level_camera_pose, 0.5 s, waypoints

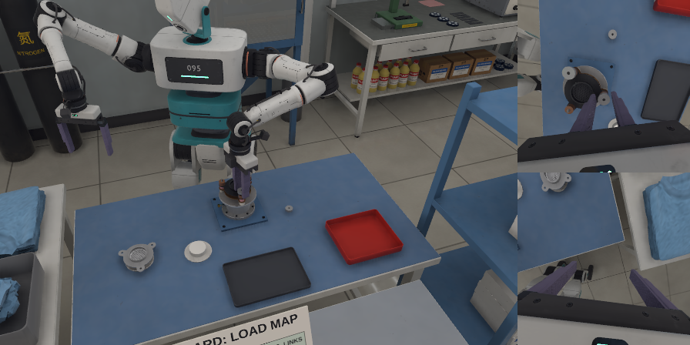R -577 842 1149, 0 100 0, -99 0 13, 128. L -58 923 1031, 0 100 0, 57 0 -82, 37. Base. Camera 1068, 0 63 77, 100 0 0
R356711537500600500401500513128 L485731508500600500557500418037 B500500500

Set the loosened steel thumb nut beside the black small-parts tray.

L485731508500600500452500412037
